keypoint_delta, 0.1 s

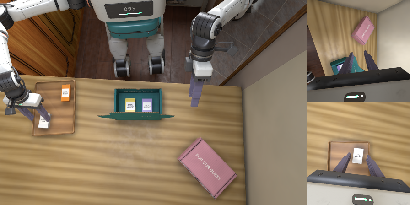R -517 921 134, -3 93 -36, -100 0 7, 64. L 145 694 170, 0 82 -57, 0 -57 -82, 42. Base. Camera 983, 1 98 22, 100 -1 0

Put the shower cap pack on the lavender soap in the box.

R500527501500500500500500500 L500500500 B500500500
